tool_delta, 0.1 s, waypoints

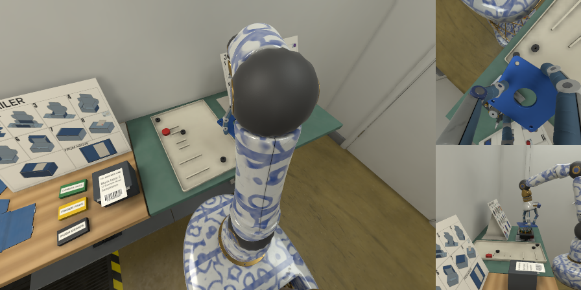R 99 457 430, 15 97 -20, -62 25 74, 88, tips 0 -8 147, 62 34 149, -69 36 146. Base. Camera 613, 0 80 60, 100 0 0

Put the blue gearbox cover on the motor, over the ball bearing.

R406479505500501511485t500500500i486497502m512497503 B500500500
